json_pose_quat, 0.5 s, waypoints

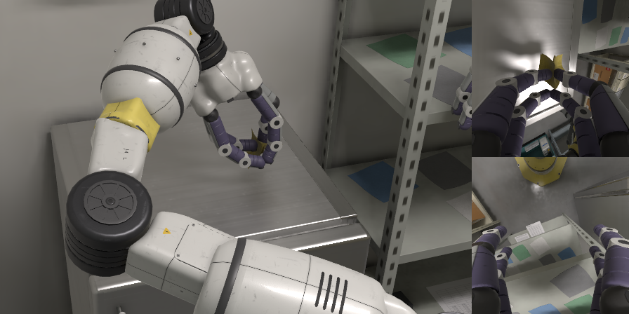R 571 0 1032, 0 0 -100, 17 99 0, 202, tips 29 -117 235, 29 116 235, -29 116 235, -29 -116 235. L 648 516 929, 0 -45 -89, 10 -89 45, 0, tips 30 18 231, 29 -8 228, -29 -9 235, -29 9 235. Camera -634 766 1768, 82 -13 -55, -14 -99 3
{"right": {"position": [0.571, 0.000, 1.032], "rotation": [0.000, 0.084, 0.996, 0.001], "gripper": 0.202, "thumb": [0.029, -0.117, 0.235], "index": [0.029, 0.116, 0.235], "middle": [-0.029, 0.116, 0.235], "ring": [-0.029, -0.116, 0.235]}, "left": {"position": [0.648, 0.516, 0.929], "rotation": [0.232, 0.971, 0.050, -0.013], "gripper": 0.000, "thumb": [0.030, 0.018, 0.231], "index": [0.029, -0.008, 0.228], "middle": [-0.029, -0.009, 0.235], "ring": [-0.029, 0.009, 0.235]}}

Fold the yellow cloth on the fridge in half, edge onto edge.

{"right": {"position": [0.571, 0.000, 1.031], "rotation": [0.000, 0.084, 0.996, 0.000]}, "left": {"position": [0.651, 0.500, 0.919], "rotation": [0.357, 0.933, 0.048, 0.010], "thumb": [0.030, 0.010, 0.228], "index": [0.029, 0.001, 0.224], "middle": [-0.029, 0.022, 0.220], "ring": [-0.029, -0.022, 0.220]}}
